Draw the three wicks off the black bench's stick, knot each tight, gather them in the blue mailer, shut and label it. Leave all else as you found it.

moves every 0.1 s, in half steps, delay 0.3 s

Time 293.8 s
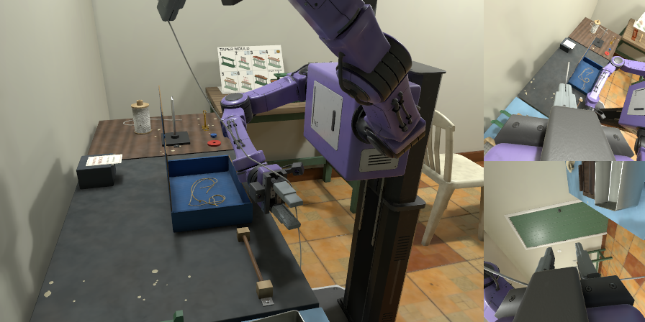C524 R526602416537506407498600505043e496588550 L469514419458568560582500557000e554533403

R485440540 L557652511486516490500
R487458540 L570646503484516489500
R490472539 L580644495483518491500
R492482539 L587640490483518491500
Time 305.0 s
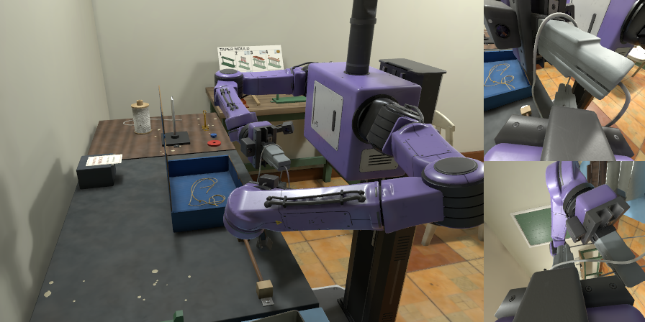C524 R522585431538506408498600505000e490575565 L522606446538525589592500461000e581572382

R489490541521504508500 L464472397491482503500
R484484562533506511500 L478478411488472502500
R479482578540508515500 L488482423485464504500
R475478589546508518500 L495484430483458503500
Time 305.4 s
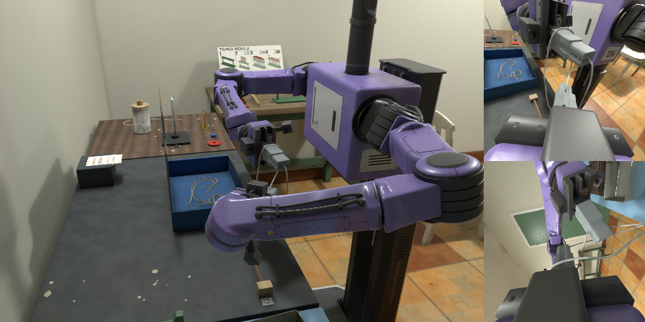C524 R521584433537508408497600508000e490569567 L514601429535527590593500463000e577570382

R470478594548510518500 L499486435481456503500
R465482602546510516500 L498486441481458503500
R460488609540510515500 L496488449483462503500
R454502620531508509500 L496490461488470502500
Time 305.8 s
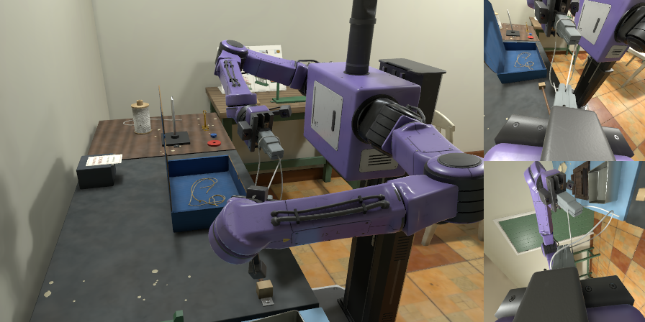C524 R518582444533529410491596527000e497542576 L512598417519534592598499481000e585572382

R448512629521508508500 L496490473490476500500
R443522637513506504500 L495490483492482501500
R440528640510506502500 L494490487492484499500
R440530642508504501500 L496490489494486501500
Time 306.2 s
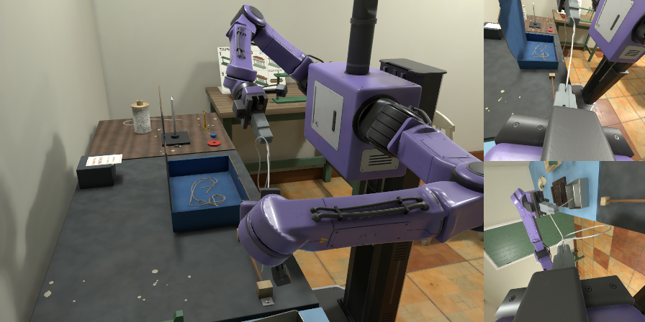C524 R512580460525548416486588546000e509526587 L512596409500542591600500500000e593575382

R442532642508504501500 L496490489494484499500
R442532642508504501500 L497490491494484499500
R442532640508506501500 L495490491494486499500
R443532639508506501500 L495490491494486499500
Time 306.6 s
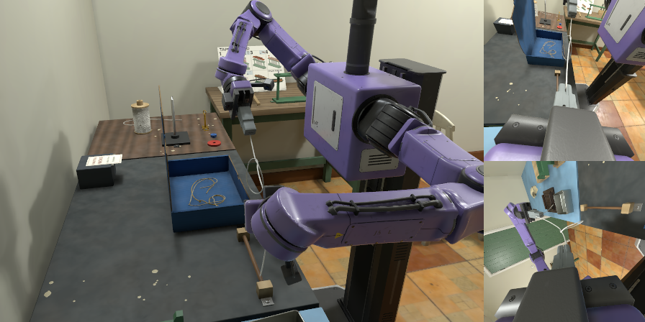C524 R503584481522552418487585551000e515527604 L511595407493545589600500508000e596577383

R446530629508504501500e545536584 L495492491494488499500
R456526606506504501500 L497494493496490499500
R467520580 L499496494496492499500
R480514549504502501500
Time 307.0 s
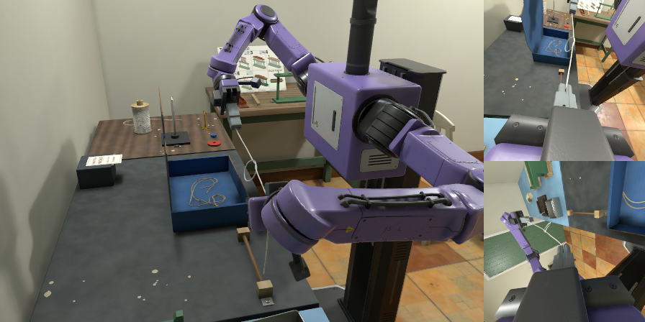C524 R495588502519555419488583554000e522532618 L510593406486548587599500516000e598578383

hold
hold
hold
R500502502
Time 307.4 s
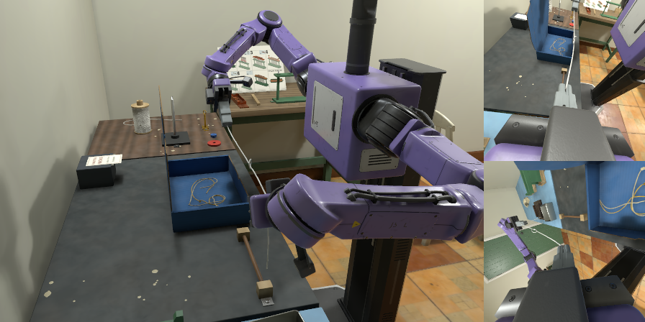C524 R490591514517557419488582555000e525535625 L510593405483550585598500520000e599578383

hold
hold
hold
hold
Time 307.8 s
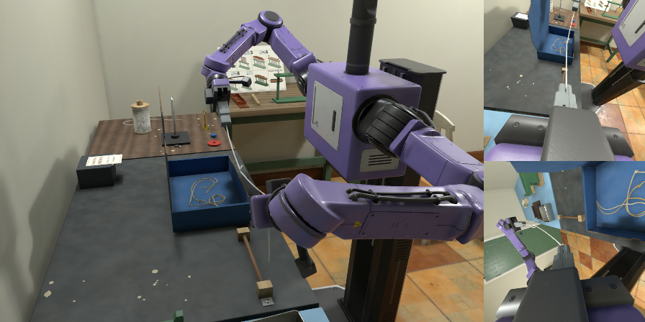C524 R489591514517557420488582556000e526535625 L510593405483550585598500520000e599578383

hold
R500500502
R499500508 L501500496
R498500512 L501500492
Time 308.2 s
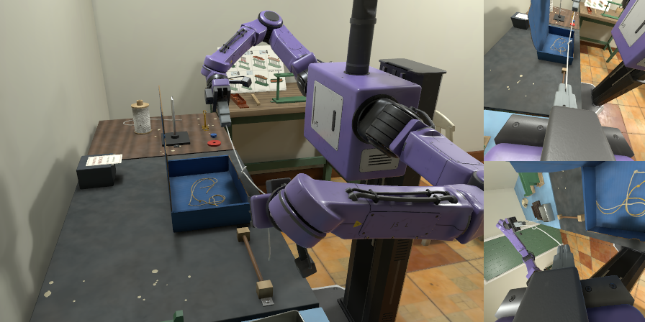C524 R489591514517557420488582556000e525535625 L510593405483550585598500520000e599578383

R497498516 L502500488
R497498516 L502500488
R497498516 L502500488
R497500516 L502500488
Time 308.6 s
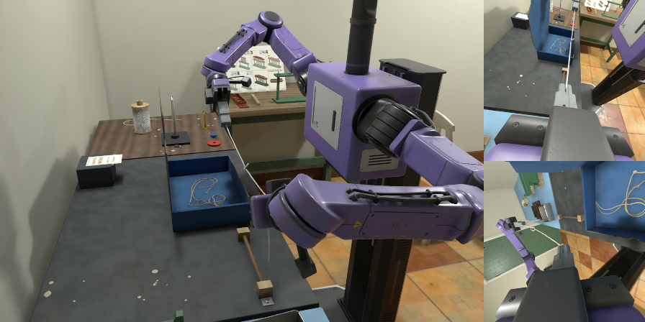C524 R489591515517557420488582556000e526536625 L510593404483550585598500520000e599578383

R497500516 L502500488
R495500515 L504500488
R495500517 L504500488
R495500517 L504500488
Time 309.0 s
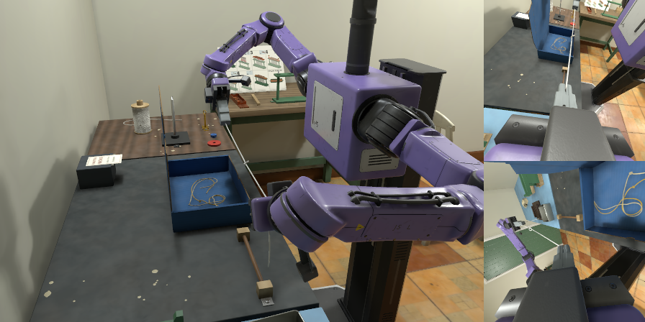C524 R489591518517557420488582556000e527537627 L511593402483550585598500520000e598578383

R497500518 L502500488
R497500516 L502500488
R497500518 L502500488
R497500518 L502500488
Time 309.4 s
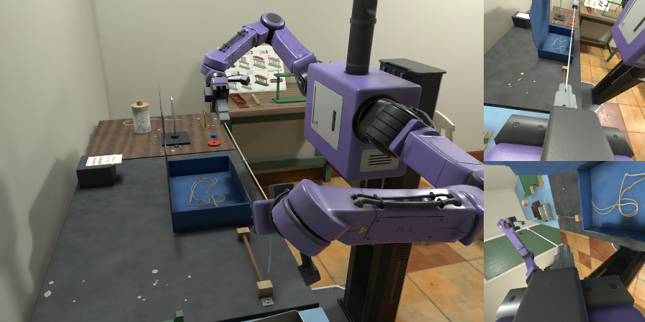C524 R488591520517557420488582556000e529538628 L511593401483550585598500520000e598578383

R497500518 L502498486
R497500520 L502498486
R495500519 L503498484
R500500500500500500500 L500500500
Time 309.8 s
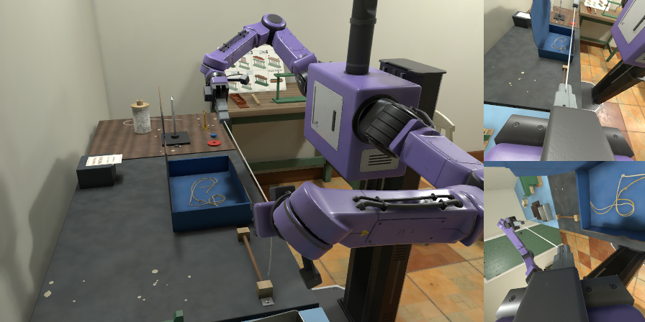C524 R488591522517557420488582556000e530539630 L511593399483550585598500520000e598578383

hold
hold
R498498500502500500500
hold
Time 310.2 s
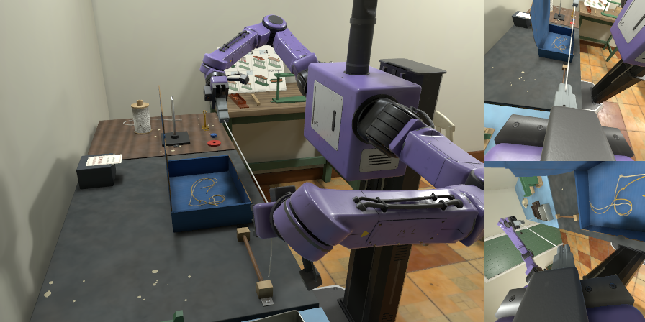C524 R488591523517557419488582555000e530539630 L511593399483550585598500520000e598578383

hold
hold
hold
hold
